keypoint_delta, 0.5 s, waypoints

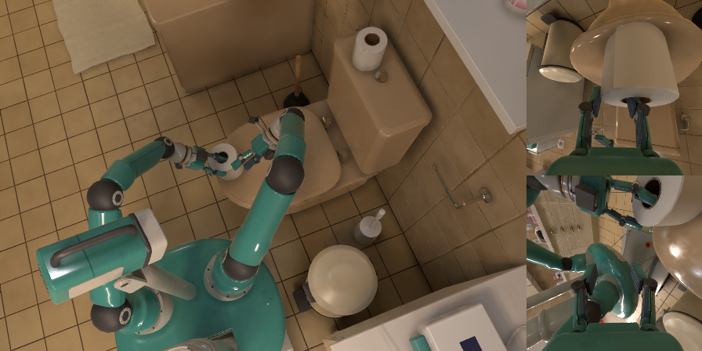R -134 1341 514, -71 58 -40, 51 81 28, 56. L -216 1459 555, 72 69 -3, 5 -1 100, 41. Camera 2010, -5 94 34, 100 5 0

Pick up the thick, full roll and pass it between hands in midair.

R489516495496494501507493472 L499490497499500482501500520
